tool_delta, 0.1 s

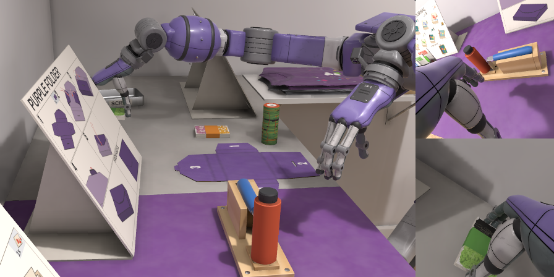R -244 411 1298, -3 100 1, -100 -3 -5, 84, tips 16 -4 124, 21 95 126, 4 95 125, -13 96 122. L 243 347 852, 0 100 0, 75 0 66, 96, tips 15 12 123, 21 -106 124, 4 -106 125, -13 -107 122. Base. Camera 481, 1 35 94, 100 -3 0

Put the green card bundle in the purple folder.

R526453496502501483485t500516501i500493501m500495500r500497500 L500500500 B500500500
